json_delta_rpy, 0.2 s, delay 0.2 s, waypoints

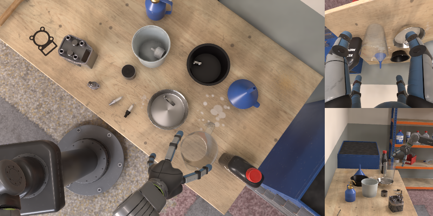R 20 -557 1052, 28 -45 -85, 92 -12 37, 150, tips 0 -86 147, 86 0 147, 0 86 147, -86 0 147. Camera 106 -518 1807, 10 -1 -99, -13 -99 0

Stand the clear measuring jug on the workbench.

{"arm": {"position": {"x": -8.1, "y": 38.6, "z": 26.9}, "rotation": {"roll": 0.0, "pitch": 0.1, "yaw": 0.2}, "thumb": {"thumb_x": 0.0, "thumb_y": 0.1, "thumb_z": 0.1}, "index": {"index_x": -1.0, "index_y": 0.0, "index_z": 0.1}, "middle": {"middle_x": 0.0, "middle_y": -0.1, "middle_z": 0.1}, "ring": {"ring_x": 0.1, "ring_y": 0.0, "ring_z": 0.1}}}
